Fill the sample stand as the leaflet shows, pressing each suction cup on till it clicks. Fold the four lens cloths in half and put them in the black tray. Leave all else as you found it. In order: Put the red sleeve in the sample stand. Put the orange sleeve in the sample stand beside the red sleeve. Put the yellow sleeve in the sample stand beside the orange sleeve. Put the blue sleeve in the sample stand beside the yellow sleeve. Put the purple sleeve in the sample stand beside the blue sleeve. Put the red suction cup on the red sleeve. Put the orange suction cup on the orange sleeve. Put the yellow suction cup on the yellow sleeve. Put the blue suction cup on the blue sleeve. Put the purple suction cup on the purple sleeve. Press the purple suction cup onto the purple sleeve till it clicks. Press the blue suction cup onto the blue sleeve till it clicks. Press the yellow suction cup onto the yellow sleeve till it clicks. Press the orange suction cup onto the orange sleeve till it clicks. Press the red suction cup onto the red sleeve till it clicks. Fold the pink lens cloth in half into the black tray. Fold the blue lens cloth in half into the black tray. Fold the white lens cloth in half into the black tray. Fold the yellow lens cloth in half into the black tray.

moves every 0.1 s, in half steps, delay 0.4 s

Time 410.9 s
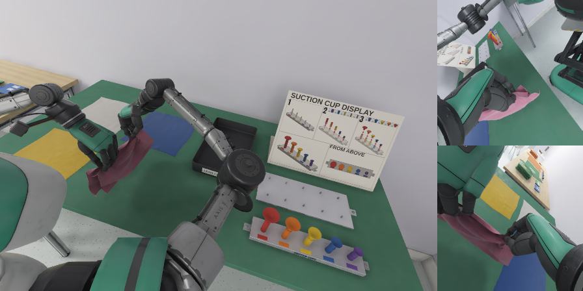C542 R441618392500600500404500529000t520547620i521558626m505538620r487547622l472549610e522591330 L429618353500600500404500529000t516460622i521445625m503451626r487453622l472451610e335589326

hold
hold
hold
R500498500
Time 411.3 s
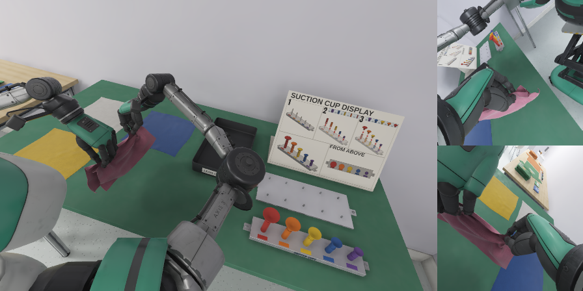C542 R441615392500600500404500529000t520547620i521558626m505538620r487547622l472549610e521589330 L429615353500600500404500529000t516460622i521445625m503451626r487453622l472451610e336587326

hold
L499498498
hold
Lt501488496
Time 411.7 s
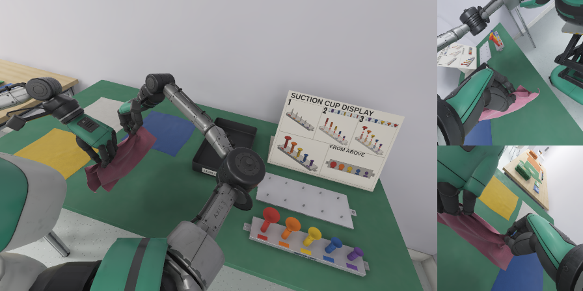C542 R441615392500600500404500529000t520547620i521558626m505538620r487547622l472549610e521589330 L429615353500600500404500529000t516460622i521445625m503451626r487453622l472451610e336587326

hold
hold
hold
Li499508497 B502498500
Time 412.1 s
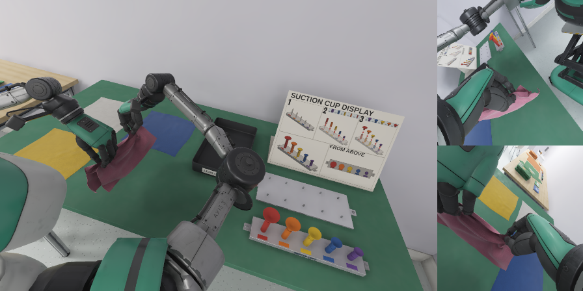C542 R441615392500600500404500529000t520547620i521558626m505538620r487547622l472549610e521589330 L429615353500600500404500529000t516460622i521445625m503451626r487453622l472451610e335587326

B506494500
B513488500
B520482500
B526476500
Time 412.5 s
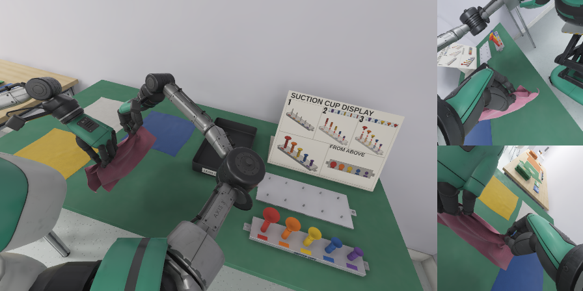C542 R441615392500600500404500529000t520547620i521558626m505538620r487547622l472549610e521589330 L429615353500600500404500529000t516460623i521445625m503451626r487453622l472451610e335587326

B531472500
B534469500
B535468500
B534469500
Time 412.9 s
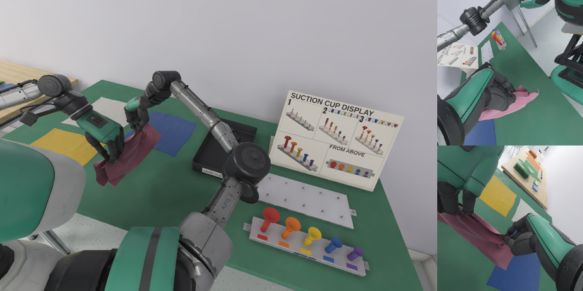C542 R447615398500600500404500529000t520547620i521558626m505538620r487547622l472549610e526589335 L434615359500600500404500529000t516460623i521445625m503451626r487453622l472451610e340587331

B532471500
B528474500
B523479501
R499498496 B517484500
